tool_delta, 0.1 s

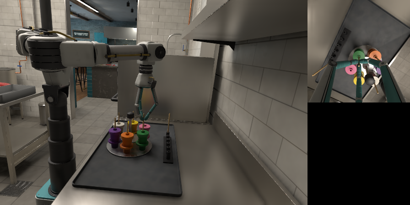R -27 291 787, 1 100 0, -100 1 6, 4, tips 0 -8 199, 7 4 199, -7 5 199. Base. Camera 462, 2 26 96, 100 -6 0

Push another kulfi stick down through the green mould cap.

R500500528500500500496t500501500i497499499m503498499
